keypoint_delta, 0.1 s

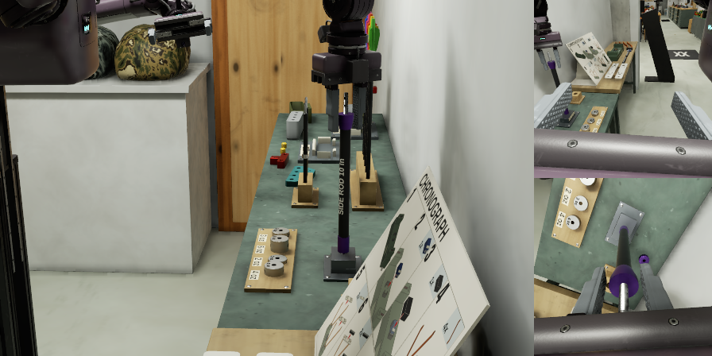R 131 309 1327, -1 100 0, 90 1 43, 37. L -189 200 1719, 10 7 -99, -99 14 -9, 110. Base. Camera 583, 0 29 96, 100 1 0

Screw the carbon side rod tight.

R500500500533501516466500485 L500500500499500500499500500 B500500500
